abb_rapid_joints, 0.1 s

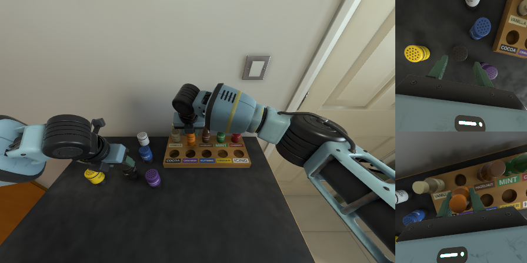R joints 108 3 -84 71 65 -87 68, 601 32 965, 33 0 -94, 0 -100 0, 37. L joints 109 63 -87 131 70 -84 69, 444 263 967, 34 1 -94, 0 -100 -1, 61. Torso joints 435. Base. Head 0 42. Camera 182 0 1352, 74 0 -67, 0 -100 0
T_ROB_R: MoveAbsJ [108.4,3.2,-83.6,71.4,65.3,-86.6,67.9], vmax, fine, tool0;
T_ROB_R: g_MoveTo 37.2;
T_ROB_L: MoveAbsJ [109.4,63.3,-86.5,131.4,70.1,-84.1,68.9], vmax, fine, tool0;
T_ROB_L: g_MoveTo 61.1;
Set_torso [434.5];
Set_base [0.0,0.0,0.0];
Set_head [0.1,42.0];

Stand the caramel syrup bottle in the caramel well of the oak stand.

T_ROB_R: MoveAbsJ [108.2,0.6,-83.1,63.0,65.0,-84.2,62.4], vmax, fine, tool0;
T_ROB_R: g_MoveTo 31.3;
Set_base [-0.2,0.0,0.0];
